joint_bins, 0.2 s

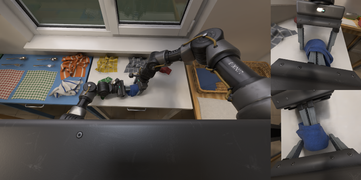R joints 76 5 -127 78 -33 4 -119, 474 -8 819, -9 33 -94, 97 23 -1, 90. L joints 13 8 -13 69 -66 -7 169, 467 17 829, 20 -91 -36, -98 -18 -10, 4. Torso joints 864. Base. Head 0 64. Camera 112 0 1539, 43 0 -90, 0 -100 0

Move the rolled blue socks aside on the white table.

128 128 128 128 128 128 128 208 128 128 128 128 128 128 128 0 128 128 128 128 128 128
